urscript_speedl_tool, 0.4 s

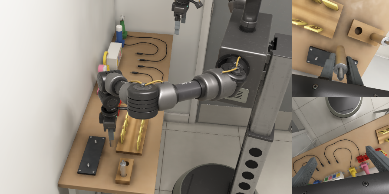R 180 824 1520, 0 100 0, -33 0 -95, 110. L -126 1083 1041, 0 100 0, -1 0 -100, 24. Base. Camera 1239, 1 64 77, 100 -2 0

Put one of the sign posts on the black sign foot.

speedl(in_tool([0.000, 0.000, 0.000, 0.00, 0.00, 0.00]), a=5) # right
rq_move(0) # right
speedl(in_tool([-0.157, -0.139, -0.040, 0.00, 0.00, -0.18]), a=5) # left
rq_move(255) # left
set_base([0.000, 0.000, 0.000])
